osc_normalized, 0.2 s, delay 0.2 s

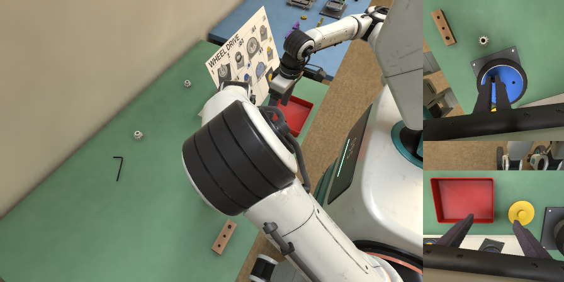R 340 -271 94, 0 0 -100, 17 98 0, 95. L 394 4 112, 0 0 -100, 98 -22 0, 9. Base. Camera 254 344 730, 28 -49 -82, -86 -50 0

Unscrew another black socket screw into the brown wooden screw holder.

[0.000, 0.000, 0.000, 0.000, 0.000, 0.000, -0.48, -0.058, 0.111, 0.092, 0.008, 0.008, -0.329, 1.00, 0.000, 0.000, 0.000]
